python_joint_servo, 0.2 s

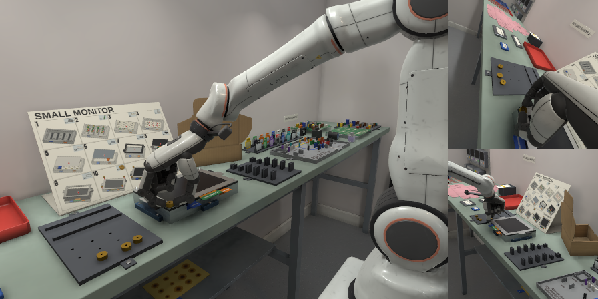R joints -8 -4 121 32 47 -86, 524 188 40, 2 4 -100, 60 80 5, 3, tips 24 48 154, 26 83 156, 9 62 95, -14 57 84, -30 58 77. Torso joints 355. Base. Camera 11 531 339, 66 -71 -25, -73 -68 -2
arm.servo_j([-0.143, -0.061, 2.117, 0.552, 0.828, -1.495])
arm.gripper.move(0.003)
arm.move_thumb(0.024, 0.048, 0.154)
arm.move_index(0.026, 0.083, 0.156)
arm.move_middle(0.009, 0.062, 0.095)
arm.move_ring(-0.014, 0.057, 0.084)
arm.move_little(-0.030, 0.058, 0.077)
torso.move(0.355)
base.move(0.000, 0.000, 0.000)

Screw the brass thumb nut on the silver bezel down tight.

arm.servo_j([-0.201, -0.133, 2.189, 0.480, 0.632, -1.131])
arm.gripper.move(0.000)
arm.move_thumb(0.025, 0.052, 0.152)
arm.move_index(0.027, 0.078, 0.154)
arm.move_middle(0.009, 0.062, 0.091)
arm.move_ring(-0.014, 0.058, 0.080)
arm.move_little(-0.030, 0.059, 0.074)
